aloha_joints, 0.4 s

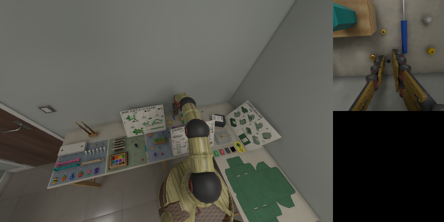R joints 16 72 24 39 1 42 -10, 773 -211 20, 4 0 -100, 12 99 0, 16. Torso joints 427. Base. Camera 53 164 1111, 57 -20 -79, -33 -94 0
[0.283, 1.253, 0.420, 0.679, 0.017, 0.741, -0.176, 0.12, 0.427, 0.000, 0.000, 0.000]

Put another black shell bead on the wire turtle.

[0.282, 1.253, 0.422, 0.680, 0.015, 0.735, -0.174, 0.05, 0.427, 0.000, 0.000, 0.000]
